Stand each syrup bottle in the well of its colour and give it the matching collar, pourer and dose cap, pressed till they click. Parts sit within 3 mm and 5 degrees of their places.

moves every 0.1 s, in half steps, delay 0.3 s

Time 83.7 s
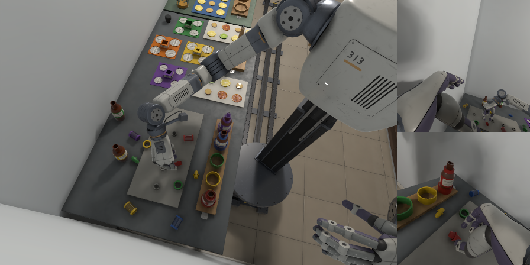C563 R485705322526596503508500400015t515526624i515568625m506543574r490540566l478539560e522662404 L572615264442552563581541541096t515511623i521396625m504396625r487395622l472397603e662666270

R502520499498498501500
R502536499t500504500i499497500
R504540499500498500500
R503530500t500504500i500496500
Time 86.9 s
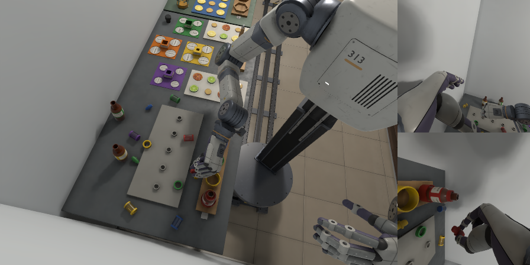C563 R504677304421558478523495403002t517536624i521559626m506545563r490543556l478542551e536665418 L572614265442552563581541541096t515511623i521396625m504396625r487395622l472397603e663666270

R544510457490496556500t506521491i499477489e610522466
R542522456492496549500e575514467
R533530464495498534500e517508477
R522532476497498518500i504479491e474502488
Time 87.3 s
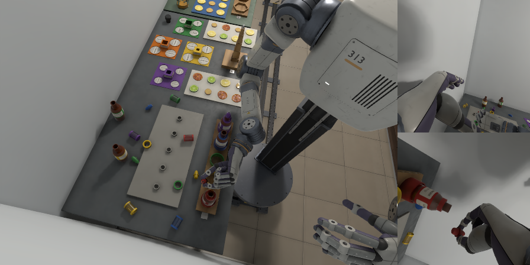C563 R513673295405516472528497404001t515536624i521559626m506545563r490543556l478542551e559673413 L572614265442552563581541541096t515511623i521396625m504396625r487395622l472397603e663666270

R508524491e468500496
R499510498500500503500t499522491
R498502501
hold
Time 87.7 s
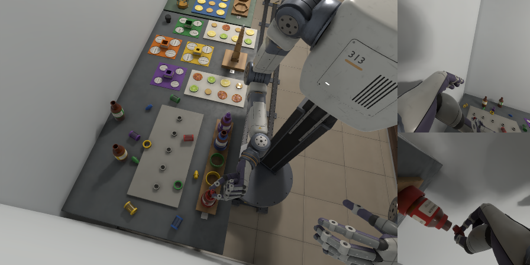C563 R520679288405496471529500404002t520535624i516558625m506545563r490543556l478542551e566675407 L572614264442552563581541541096t515511623i521396625m504396625r487395622l472397603e662666270

Rt498521492
R497498500501500504500
R496498501505500515500
R494500502507500523500
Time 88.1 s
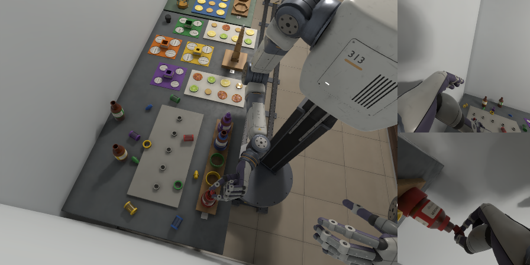C563 R520679288405495471529500404002t520535624i516558625m506545563r490543556l478542551e564675407 L572614265442552563581541541096t515511623i521396625m504396625r487395622l472397603e663666270

R497500503504500517500t497522492
hold
R500500500
hold
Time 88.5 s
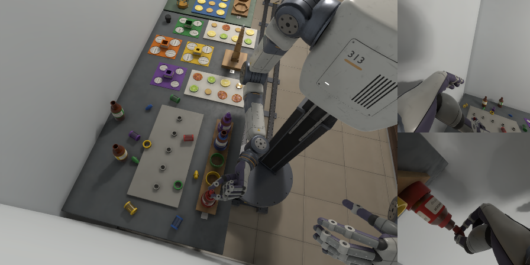C563 R519679289406486470529506405002t520535624i516558625m506545563r490543556l478542551e562675408 L572614265442552563581541541096t515511623i521396625m504396625r487395622l472397603e662666270

hold
R501500502497500497500
R503502500495500494500
R503506500495500494500
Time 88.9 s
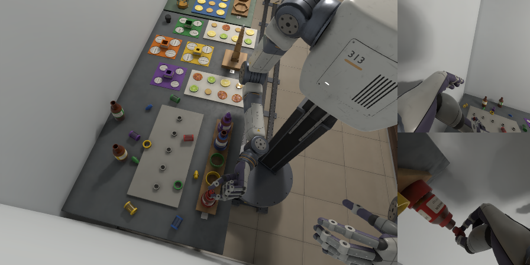C563 R519679289406485470529506405002t517535624i516558625m506545563r490543556l478542551e561675408 L572614265442552563581541541096t515511623i521396625m504396625r487395622l472397603e662666270

R503508500
R502512499
R500516500
R500514500
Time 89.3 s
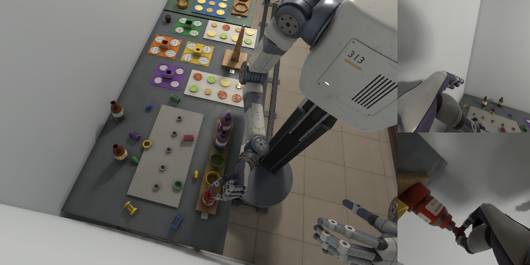C563 R519680289405487471529502404002t516535624i516558625m506545563r490543556l478542551e561675408 L572614265442552563581541541096t515511623i521396625m504396625r487395622l472397603e662666270

hold
hold
hold
R498506501t501527489i505474488
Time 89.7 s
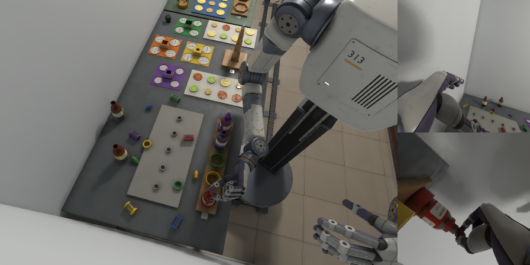C563 R519682289405487471529502404002t516535624i516558625m506545563r490543556l478542551e560675407 L572614265442552563581541541096t515511623i521396625m504396625r487395622l472397603e662666270

R498514501t504538479i508463478
R500524500t504540478i508462477
R500526500t504540478i509461476
R501532502i509460475
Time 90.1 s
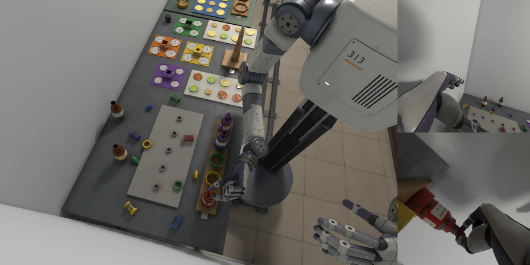C563 R519683289405487471529502404002t516535624i516558625m506545563r490543556l478542551e560675407 L572614265442552563581541541096t515511623i521396625m504396625r487395622l472397603e662666270

R501534502
hold
hold
hold
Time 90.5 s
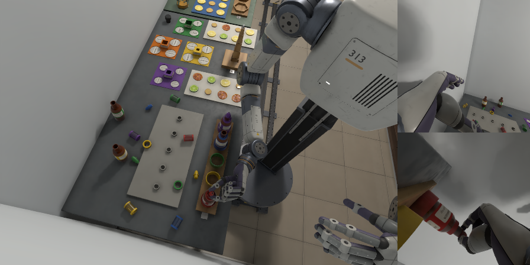C563 R519685289405485471529501404000t511537623i516560626m506545563r490543556l478542551e558675406 L573614265442552563581542541096t515511623i521396625m504396625r487395622l472397603e663666270

hold
hold
R503538500
R503544500
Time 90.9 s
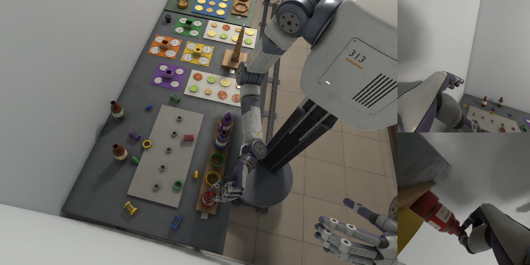C563 R519685289405485471529500404000t510538623i515560626m506545563r490543556l478542551e558675406 L573614265442552563581542541096t515511623i521396625m504396625r487395622l472397603e663666270

hold
R501544502
hold
hold
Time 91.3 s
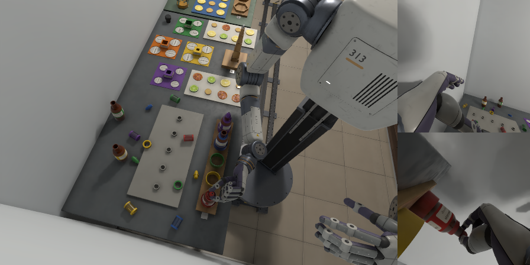C563 R519685289405484472529499404000t510538623i515561626m506545563r490543556l478542551e557675406 L573614265442552563581542541096t515511623i521396625m504396625r487395622l472397603e663666270

R504542502509498495500
hold
hold
hold
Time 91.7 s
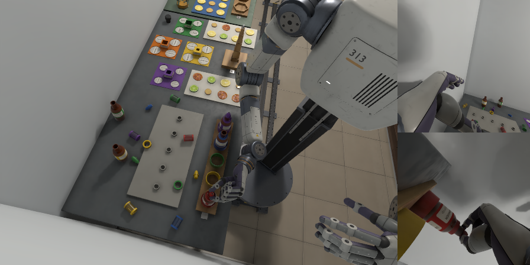C563 R519685289405484472529499404000t509540622i515562626m506545563r490543556l478542551e557675406 L573614265442552563581542541096t515511623i521396625m504396625r487395622l472397603e663666270

R504550499
R504556499
R504556502
R504556502
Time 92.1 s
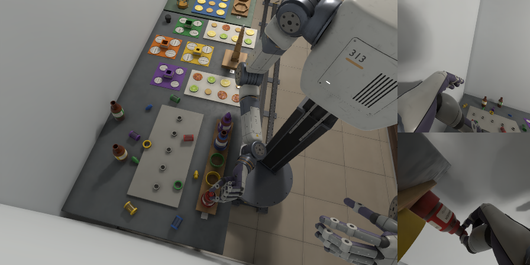C563 R519685289405484472529498404000t509540622i515562626m506545563r490543556l478542551e557675406 L573614265442552563581542541096t515511623i521396625m504396625r487395622l472397603e663666270

hold
hold
hold
hold
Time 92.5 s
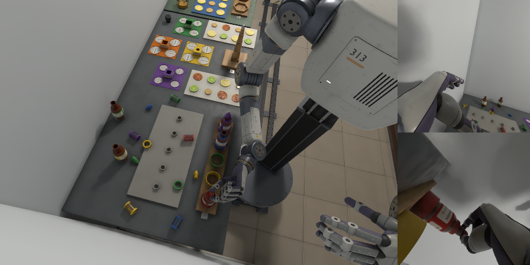C563 R519685289405483472529497404000t508541622i515563626m506545563r490543556l478542551e556675405 L573614266442552563581542541096t515511623i521396625m504396625r487395622l472397603e663666270

R504526502t509527487i507465484
R506500500t503510497i502487497
R504496499t499499500i500501500
Rt499497500i500503500
Rt498496499i499505499
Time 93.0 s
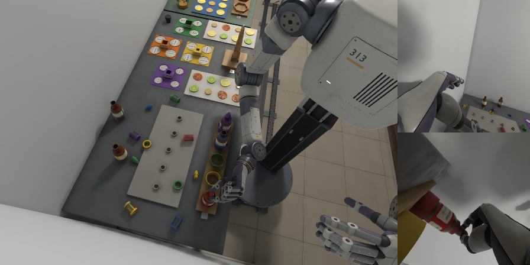C563 R519685289405484472529498404000t509541622i515563626m506545563r490543556l478542551e556675406 L573614266442552563581542541096t515511623i521396625m504396625r487395622l472397603e663666270

R504500502503500497500t502483501i500512499m500499505r500498504l501498502
R500484500505500485500t505480501i500512498m500499504r500499503l500499503
R499468498509502471500t505487501i500504499m500499508r500498507l501498506e539502503
R500462500510502462500t503496501i500498500m500500506e516500500
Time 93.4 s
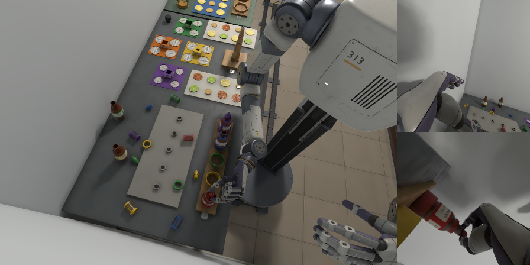C563 R519684289405487471529501404004t509537622i515567626m506545563r490543556l478542551e559675407 L572614265442552563581541541096t515511623i521396625m504396625r487395622l472397603e662666270

R501466502512500458500t502501501m500500506r500500504l500500503e480500496
R497470503513500457500r500500502l500500502e445498492
R493476511515500447500i501498500r500500502l500500502e424494488
R492482518519500439500
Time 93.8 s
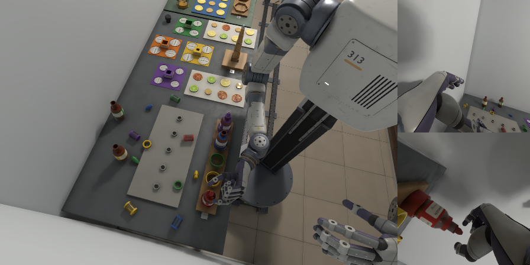C563 R519680289404505472528501404024t514520624i514575625m506543571r490540563l479539557e564675407 L572614265442552563581541541096t515511623i521396625m504396625r487395622l472397603e662666270

R492488525518500438500i500499500
R492492525517500443500m500500501r500500501
R496500520512500458500
R496504511508500475500
